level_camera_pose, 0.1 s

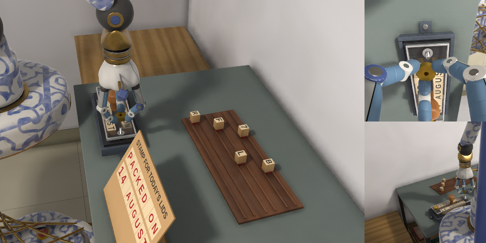R -123 607 817, -1 100 1, -95 -1 31, 20, tips 0 -17 145, 15 10 145, -17 9 146. Base. Camera 1499, 2 61 80, 100 -3 0
R469652454499600501405499531020t500500500i500500500m500500500 B500500500

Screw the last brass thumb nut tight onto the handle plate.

R469652453499600501405499531005t500508497i488493494m512495495
